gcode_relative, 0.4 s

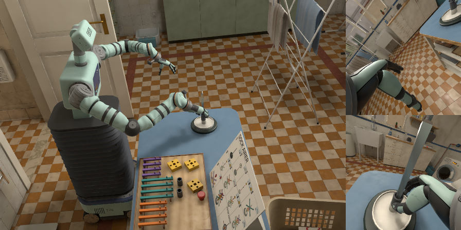R 695 -156 86, 26 39 -88, 86 -50 4, 32, tips 13 18 104, 20 62 105, 5 62 105. L 506 242 150, 0 0 -100, -100 0 0, 81, tips 13 10 103, 18 -89 104, 3 -90 105. Base. Camera 600 -1639 1256, -4 79 -61, 99 -3 -10

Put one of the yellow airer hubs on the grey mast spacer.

T1 G91 G1 X-12.3 Y-30.4 Z18.2 A0.3 B0.2 C-0.6 S52.8
T1 M100 (thumb) -0.2 -8.8 0.2
T1 M100 (index) 0.2 8.8 0.1
T1 M100 (middle) 0.0 8.7 0.2
